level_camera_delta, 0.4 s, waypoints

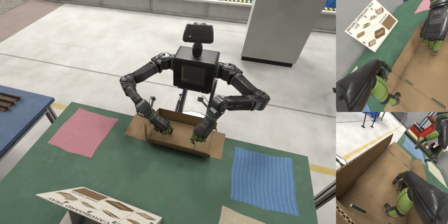R -43 1001 774, 0 100 0, 95 0 -31, 42, tips 14 9 119, 15 87 121, 6 44 74, -10 40 66, -22 39 59. L 146 911 658, 0 100 1, 74 -1 68, 44, tips 15 -6 120, 15 -87 121, 6 -43 74, -10 -40 66, -22 -39 60. Base. Camera 1014, -1 73 68, 100 2 0

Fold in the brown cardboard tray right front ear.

R500509500501500501499t499501500i499502502m500500500r500500499l500500500 L512501483499473500501t500500499i500500500m501500501r500500500l500500500
